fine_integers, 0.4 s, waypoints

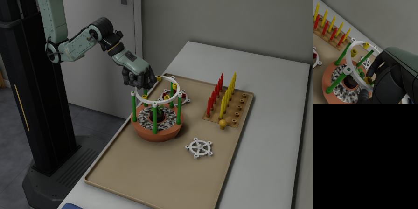R 484 -31 179, 7 -2 -100, 100 7 7, 19, tips 22 29 128, 23 82 130, 8 52 81, -13 49 73. Base. Camera 1055 -924 907, -39 70 -60, 87 49 0
48407,-3097,17946,21027,22460,610,1883,2210,2892,12779,2293,8162,13006,828,5209,8130,-1342,4946,7284,0,0,0

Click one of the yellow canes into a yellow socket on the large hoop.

48414,-3099,20375,21025,22457,616,1884,2218,2948,12875,2282,8319,12998,828,5213,8879,-1343,4833,7911,14,0,0
